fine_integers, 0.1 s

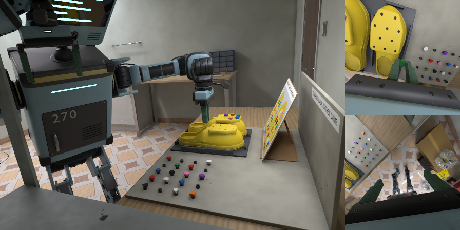R 419 -107 408, 0 0 -100, 0 -100 0, 110. L 478 391 160, 1 -1 -100, 48 -88 2, 18. Base. Camera 1091 -239 440, -77 58 -28, 62 78 -10
41858,-10673,40764,-31406,-2,-53,11000,47824,39061,15952,30301,7781,170,1761,0,0,0

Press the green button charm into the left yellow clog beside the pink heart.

41865,-10669,40751,-31416,1,-40,11000,46344,44226,16952,30401,7803,160,0,1,-2,0
